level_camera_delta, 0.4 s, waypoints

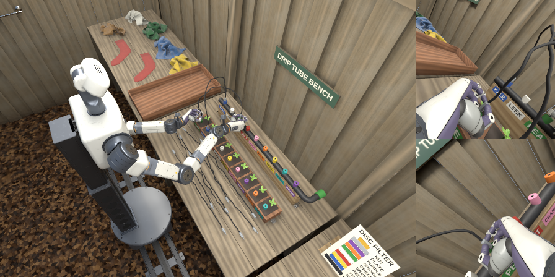R 188 1209 1092, 25 19 95, 96 8 -27, 0, tips 18 36 105, 19 56 108, 7 45 63, -10 43 55, -22 42 50. L -45 1277 1140, 97 26 0, -2 5 -100, 0, tips 22 -36 106, 20 -57 110, 7 -45 63, -10 -44 56, -23 -42 50. Base. Camera 2204, -1 80 60, 100 1 0

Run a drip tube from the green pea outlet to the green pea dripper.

R499511501499500501501t504524486i507474475m500500499r500500500l500501500 L500514499500500500500t502479486i504522484m500499499r500500500l501500499 B500499500
